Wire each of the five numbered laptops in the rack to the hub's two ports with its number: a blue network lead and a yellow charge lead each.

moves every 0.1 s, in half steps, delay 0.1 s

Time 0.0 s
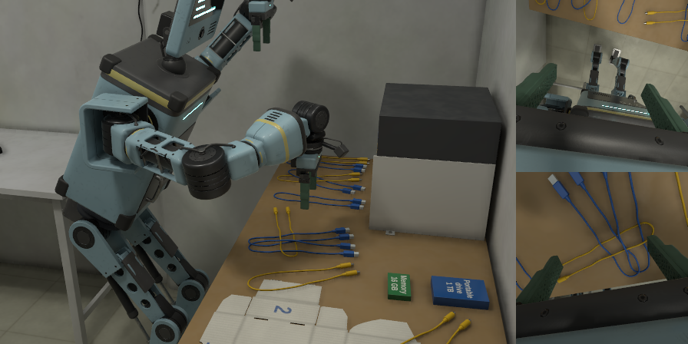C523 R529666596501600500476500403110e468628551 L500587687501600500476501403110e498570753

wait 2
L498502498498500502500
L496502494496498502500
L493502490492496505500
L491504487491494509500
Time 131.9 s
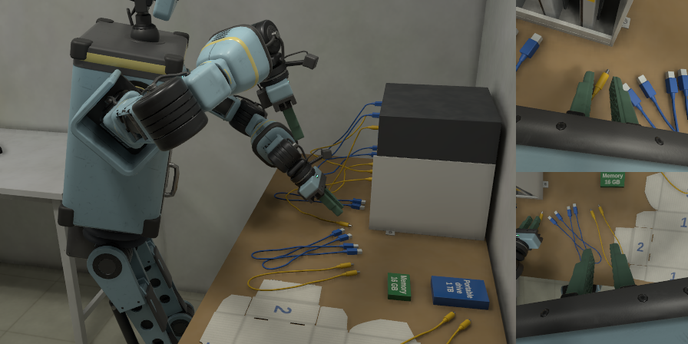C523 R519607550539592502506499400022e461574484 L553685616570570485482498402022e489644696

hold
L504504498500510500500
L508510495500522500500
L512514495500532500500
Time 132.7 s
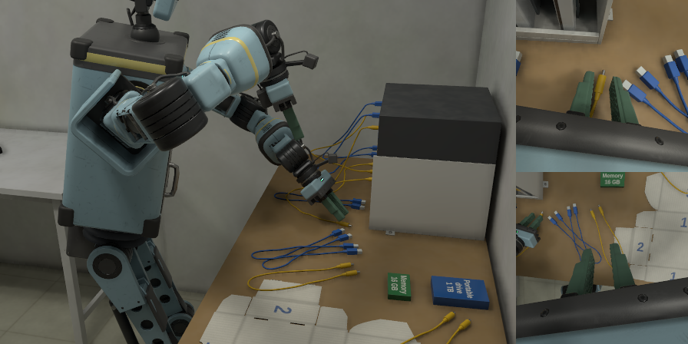C523 R519607550539592502506499400022e461574484 L555690614563569465453498412022e489642703

L502528498e498504496
L500522498e500504496
Le500500498
hold
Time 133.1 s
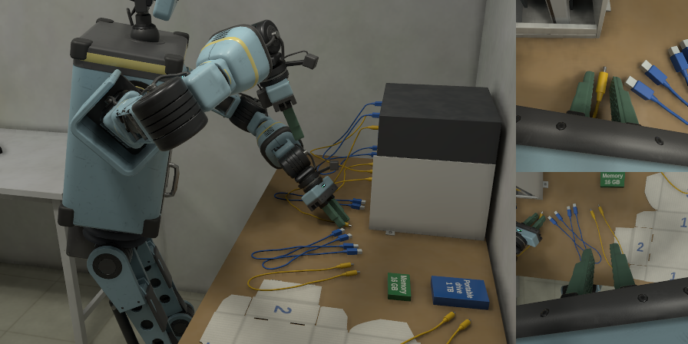C523 R519607550539592502506499400022e461574484 L556694614562569464451498413022e489643702

hold
L500502500500500500478
L500500500
hold
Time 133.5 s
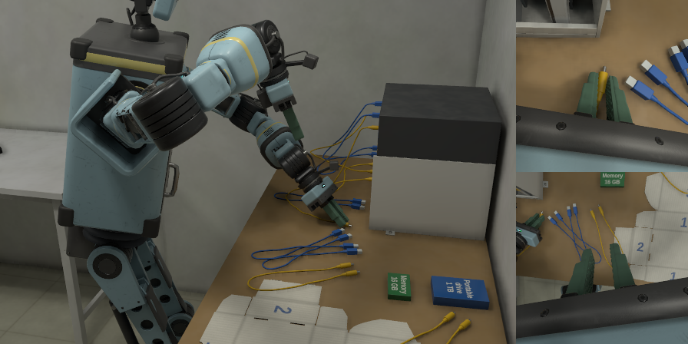C523 R519607550539592502506499400022e461574484 L556694614562569464451498413011e489642702

hold
L500496500
L498474502500496500500
L498448502500492500500
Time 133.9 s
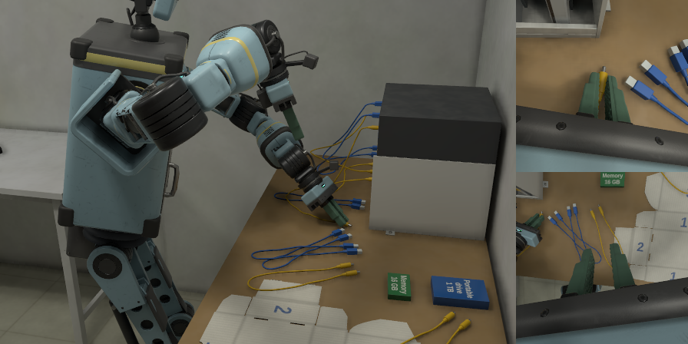C523 R519607550539592502506499400022e461574484 L555690614563569465453498412009e489642702

L500424504500488500500
L502412506500488502500e520462505
L509402507500486502500e524454502
L511402507500486500500e522454498
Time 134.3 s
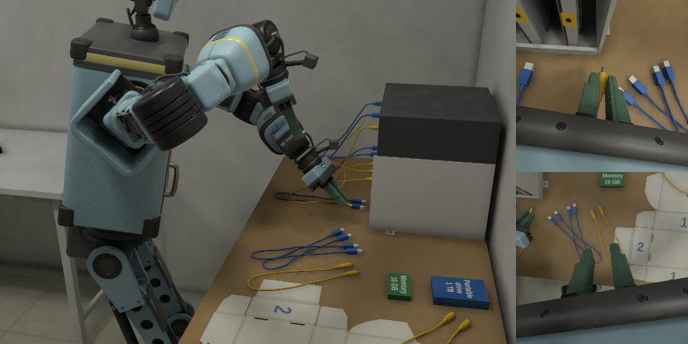C523 R519607550539592502506499400022e461574484 L556671616565570471461498408011e493635703

L512402505500486500500e522456494
L513404507500486500500e522454492
L513404507500486500500
L517404507500488500500
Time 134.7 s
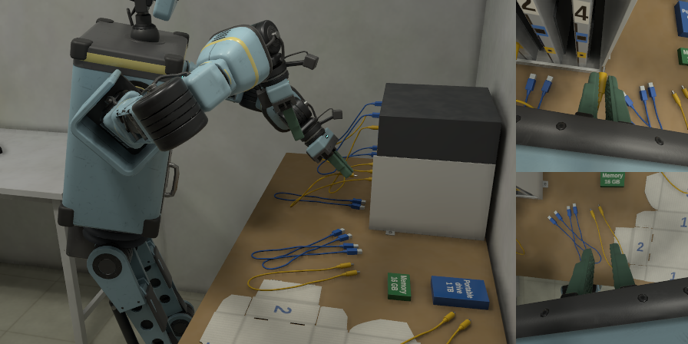C523 R519607550539592502506499400022e461574484 L558653617568570477470498405011e497625702

L525414512500490500500
L538428521500492500500
L544452523500494500500
L542472521e504474502
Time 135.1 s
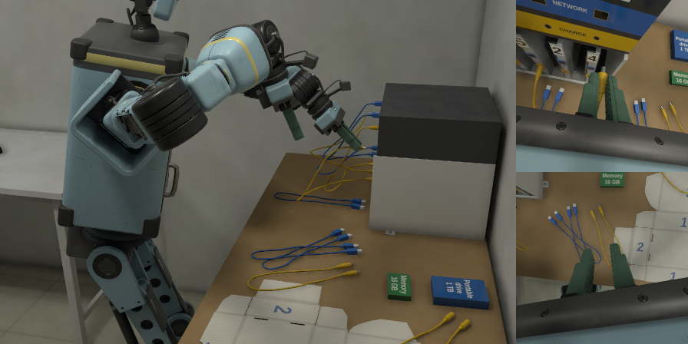C523 R519607550539592502506499400022e461574484 L565637621569570481475498403011e500617701

L525488512
hold
hold
hold
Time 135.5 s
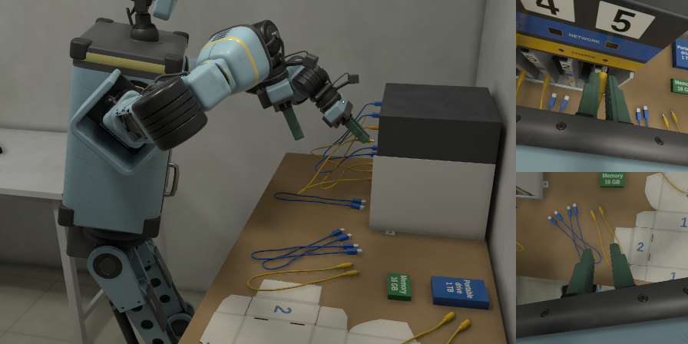C523 R519607550539592502506499400022e461574484 L568636622569570481476498403011e500615701

hold
hold
L508500499
L514500497500502502500
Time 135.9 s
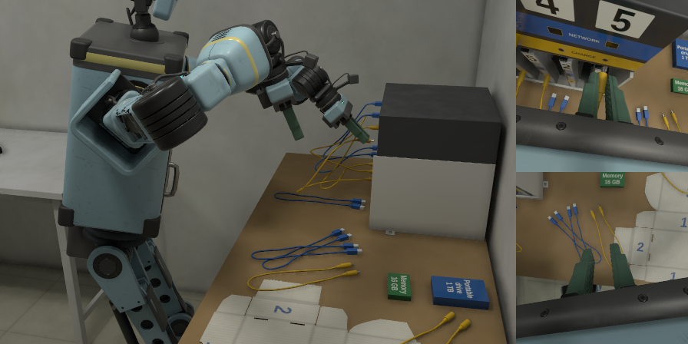C523 R519607550539592502506499400022e461574484 L570636622569570481476498403011e500615701

L518500495
L520500495
L522500494
L526500494500500498500
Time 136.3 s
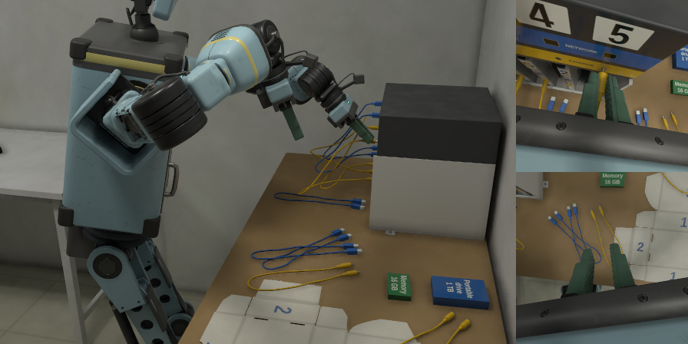C523 R519607550539592502506499400022e461574484 L572636621568571481475498403011e501614698

L526502494
L524502494
L520502497
hold
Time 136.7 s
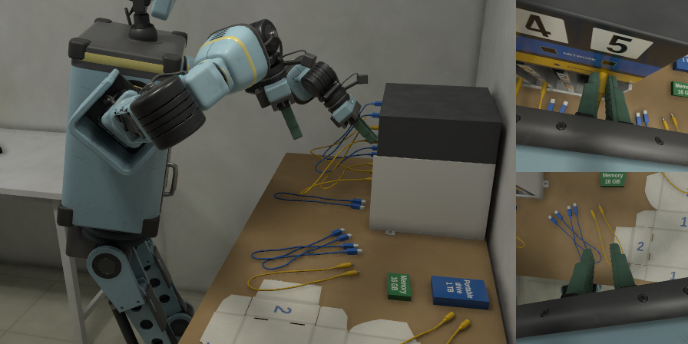C523 R518607551540592501506499400022e461574484 L573636621568571481475498403011e501614697

L512500499
L504500500
L502500500
hold
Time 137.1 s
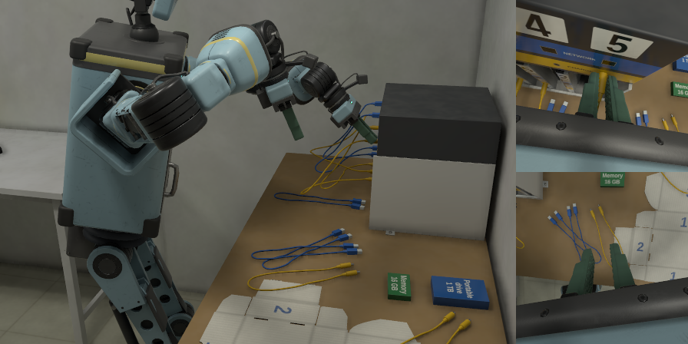C523 R519607550539592502506499400022e461574484 L573636621568570481475498403011e501615698

hold
hold
L502500500500500498512
hold
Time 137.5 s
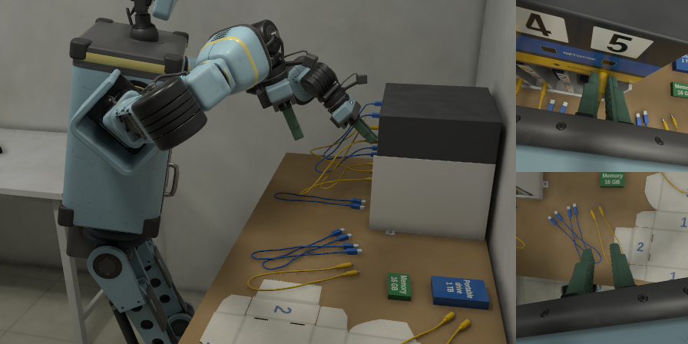C523 R519607550539592502506499400022e461574484 L573636621569570481475498403013e501615698

hold
L500500500
L496496500
L480484505
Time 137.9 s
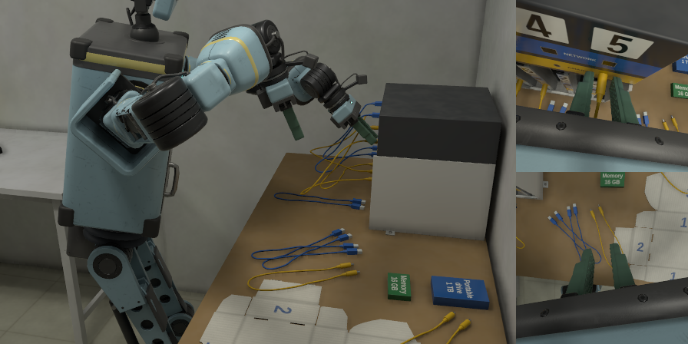C523 R519607550539592502506499400022e461574484 L573636621569570481475498403023e501615698

L465472509
L456470501
L453476489
L457486465e507488481
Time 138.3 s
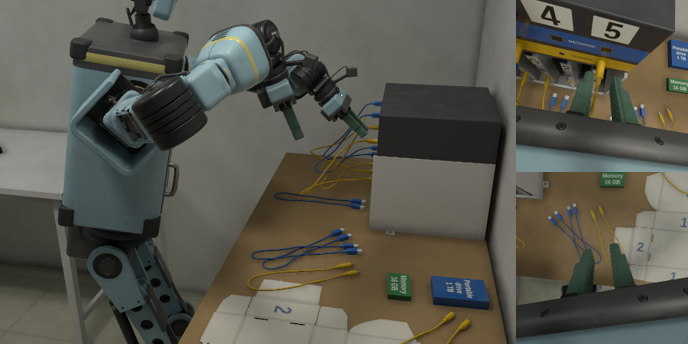C523 R519607550539592502506499400022e461574484 L565630621569570480475498403023e500613701

L460498445500498500500e511490461
L459514429
L457530425
L466558444500500498500
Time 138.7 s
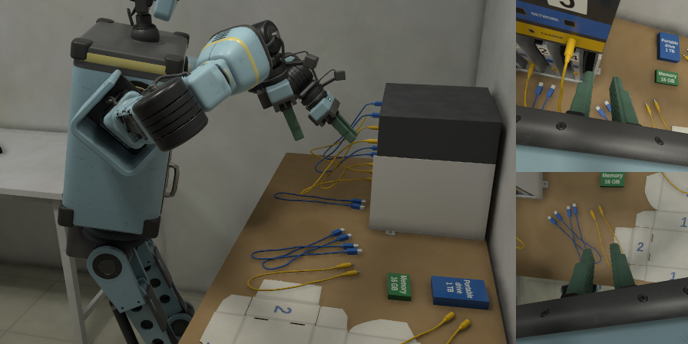C523 R519607550539592502506499400022e461574484 L555634606569569481475498403023e502614690

L480586469
L491602489e488550495
L498602498500500500500e486548501
L500602502e482550503
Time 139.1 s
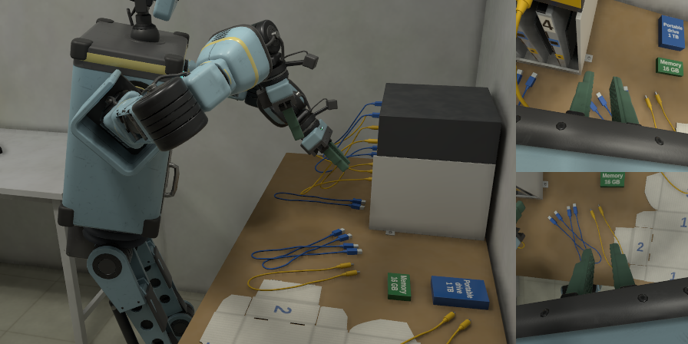C523 R519607550539592502506499400022e461574484 L553652603570569481476498403023e500624688

L498606502e480552501
L500602506e480548503
L501600516e479546512
L511580541500502498500e481534537
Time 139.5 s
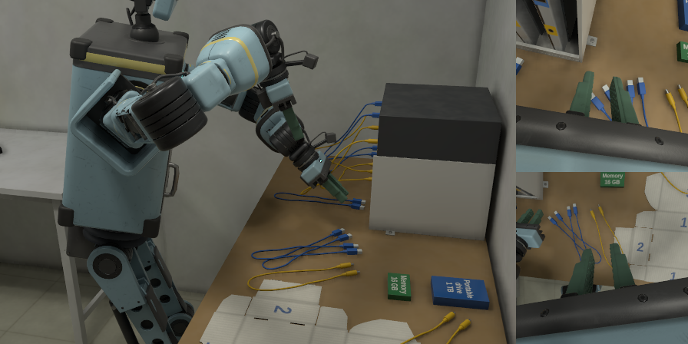C523 R519607550539592502506499400022e461574484 L554677605570569481476498403023e496635689

L521556569498504496500e480520564
L528532588498504494500e482508579
L531516598498504494500e480498586
L531508598498504494500e478492584
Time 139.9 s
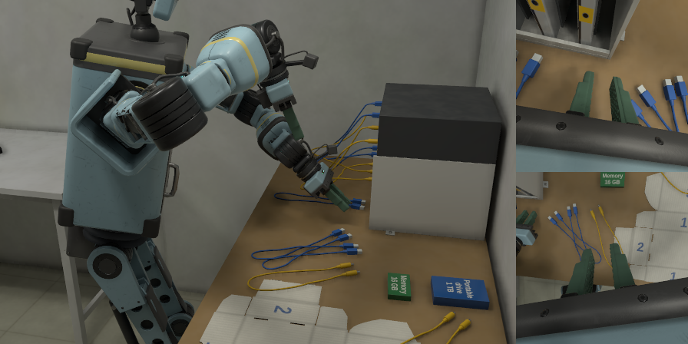C523 R519607550539592502506499400022e461574484 L559683622572566479473498404023e491637704

L531506598498504494500e476488580
L531508598500504494500e473486574
L531508596500504496500
L526504580498504496500
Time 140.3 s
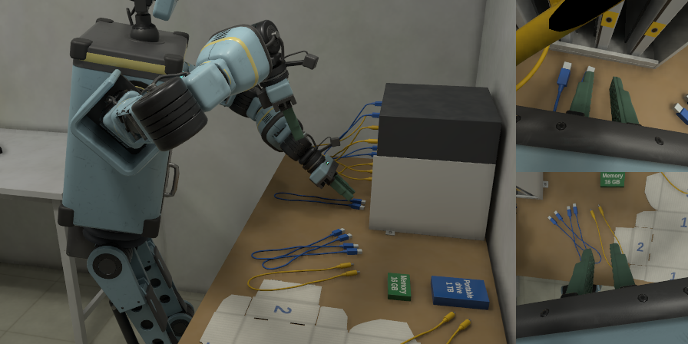C523 R519607550539592502506499400022e461574484 L565684642574563476470498405023e486634720

L520504559498502496500
L510504531
hold
hold
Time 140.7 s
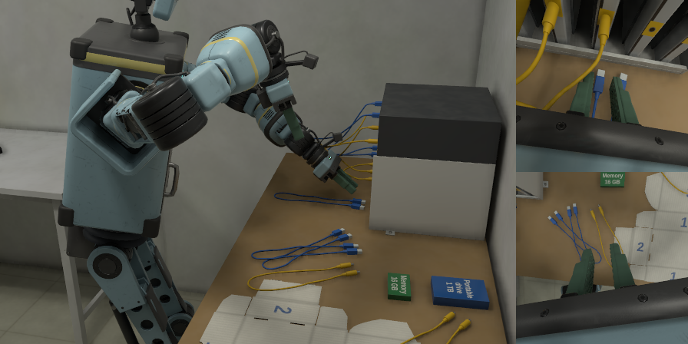C523 R519607550539592502506499400022e461574484 L568685650575562475469498405022e483633725

L500500500
hold
hold
L506518498
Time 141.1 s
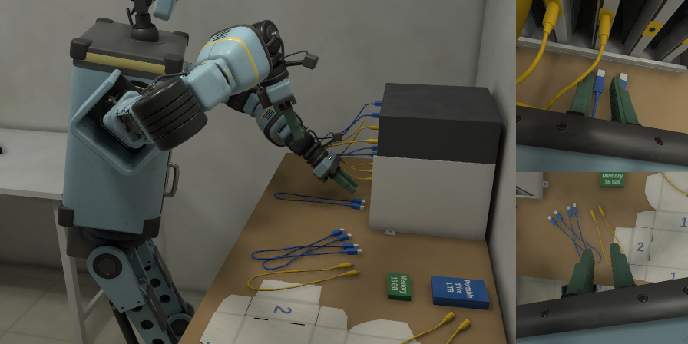C523 R519607550539592502506499400022e461574484 L568685650575562475469498405022e483633725

L512534495500502500500
L510542493
L506536496
L502522498
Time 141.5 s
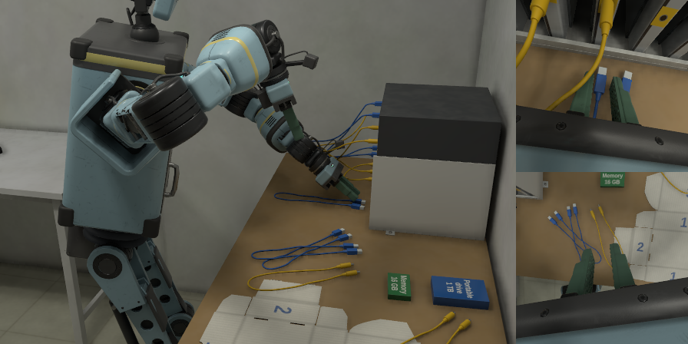C523 R519607550539592502506499400022e461574484 L570693649574562474469498405023e483637722

hold
hold
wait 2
L500500500500500500478
hold
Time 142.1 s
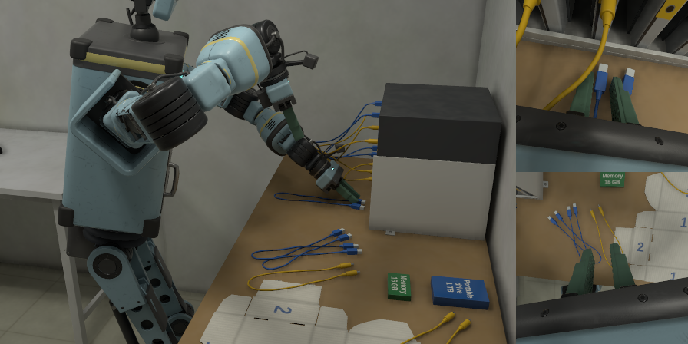C523 R519607550539592502506499400022e461574484 L570693649574562474469498405023e483638721

hold
hold
L500498500
L496484500e507484508
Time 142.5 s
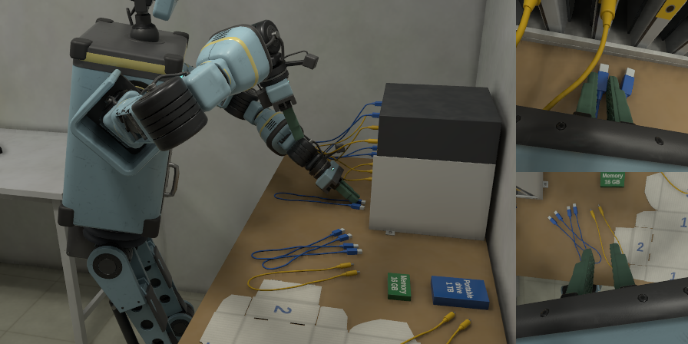C523 R519607550539592502506499400022e461574484 L570693649574562474469498405013e483638721

L492468499e507478512
L489468489500498502500
L488476473
L485486451500498500500
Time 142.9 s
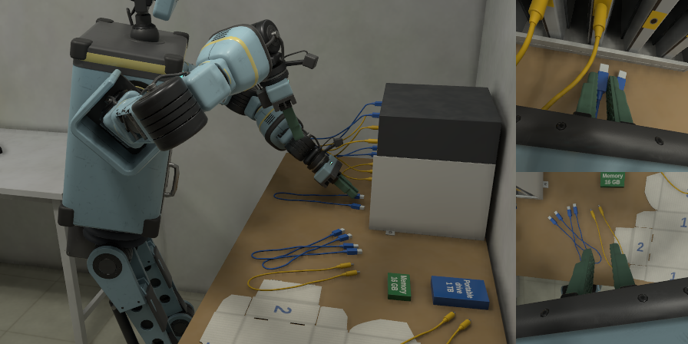C523 R519607550539592502506499400022e461574484 L567687647574562475469498405013e484635722

L479490433500498500500
L477492427500496500500
L479488433500496500500e517510455
L486474451500496500500e518496467
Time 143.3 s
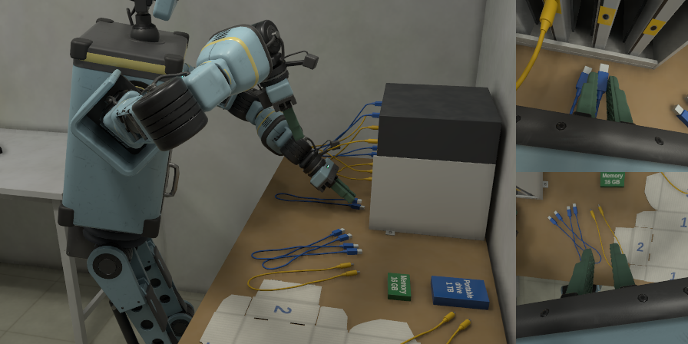C523 R519607550539592502506499400022e461574484 L563685633575562476472498404013e488638713

L494456468e517484481
L499436484500498500500e516474493
L504422496500496500500e518466501
L508424503500496500500e517462507
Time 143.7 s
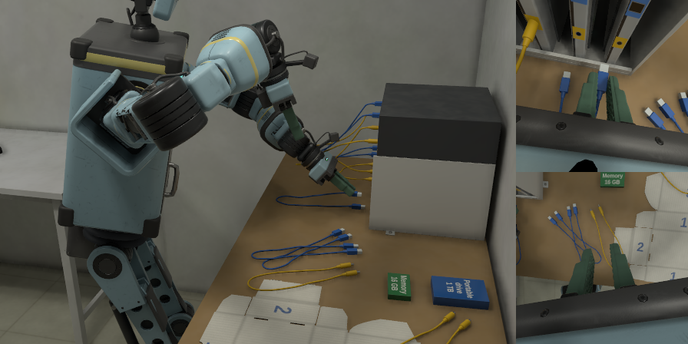C523 R519607550539592502506499400022e461574484 L563670628575562478474498403013e491633711

L513436513e511466511
L522454533500498500500e502470522
L530476552e494476532
L539490571
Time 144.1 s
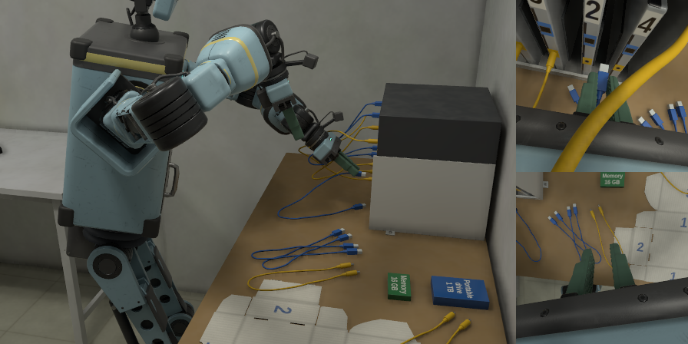C523 R519607550539592502506499400022e461574484 L568662636576562479475498403013e492626715

L546496581
L541498573
L530498554500500502500
L514498529
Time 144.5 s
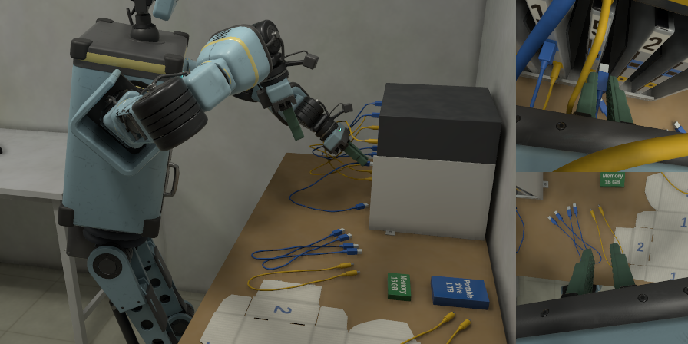C523 R519607550539592502506499400022e461574484 L575661649575562479475498403013e489624723

hold
L500502500
hold
hold
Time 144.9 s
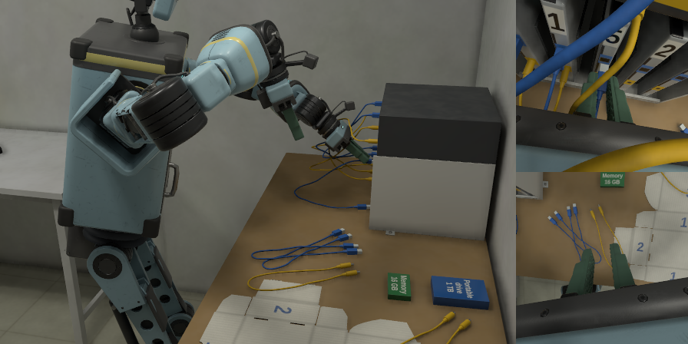C523 R519607550539592502506499400022e461574484 L575661650575563480475498403013e489624723

hold
L506500500500500498500
L512500497
L518500495
L520498495
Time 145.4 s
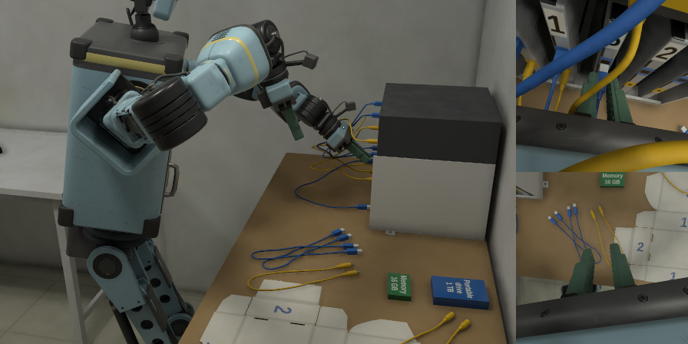C523 R519607550539592502506499400022e461574484 L577662650576562480476498403013e489624722

L524500494
L526500494e513492483
L526500494e511492485
L526502494e509494485
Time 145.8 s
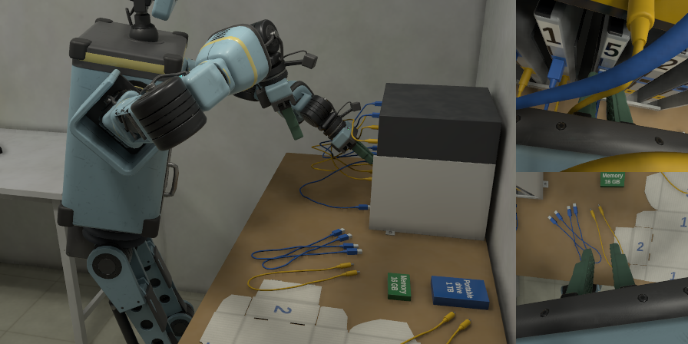C523 R518607550539592501506499400022e461574484 L580661649576562480475498403013e491623720

L522502494
L520502497
L512500497
L504500500
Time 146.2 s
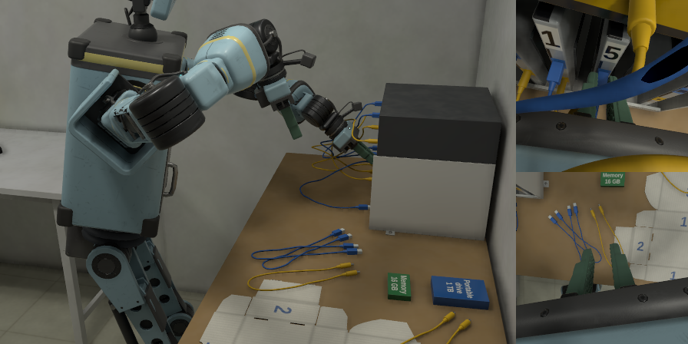C523 R518607550539592501506499400022e461574484 L580661649575562480475498403013e491623720

L502498500
hold
hold
L504498498500500500510
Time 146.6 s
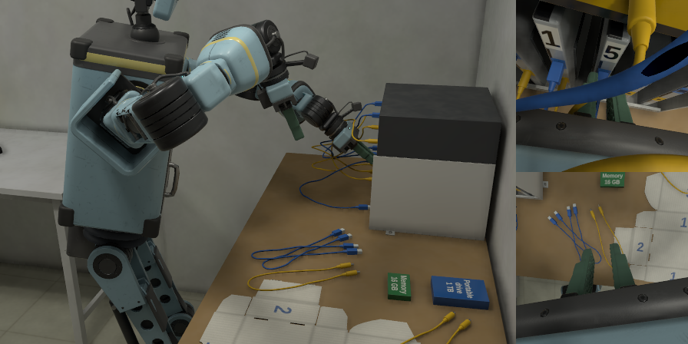C523 R519607550539592502506499400022e461574484 L580661649576562479475498403013e491623720

L504498498500500500509
hold
hold
L498498500
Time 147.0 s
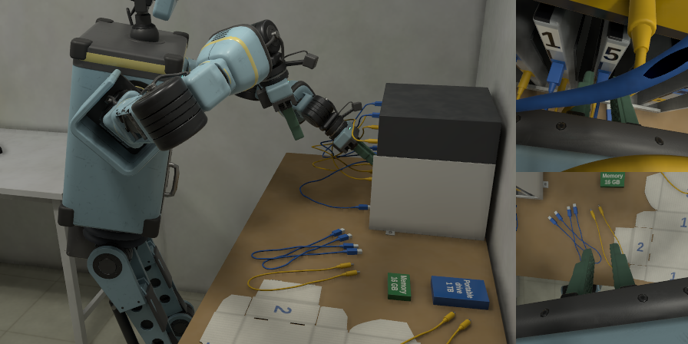C523 R519607550539592502506499400022e461574484 L581661649576562479476498403022e491623720

L482486503
L464474507
L458470503
L459476491502500502500
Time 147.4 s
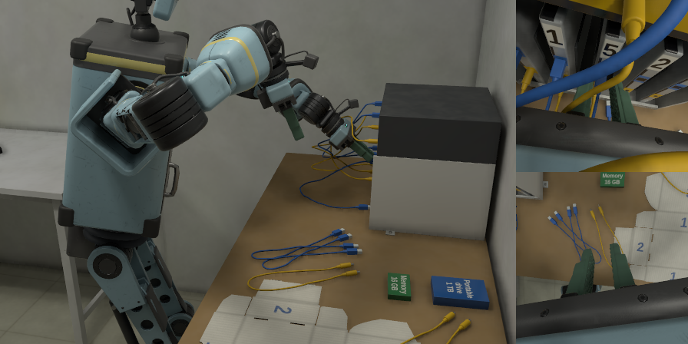C523 R519607550539592502506499400022e461574484 L575657650576562479475498403022e489622724

L466484468502500506500
L472494448503500508500e520492471
L473502430503500508500e529496452
L472506422503500510500e528500442
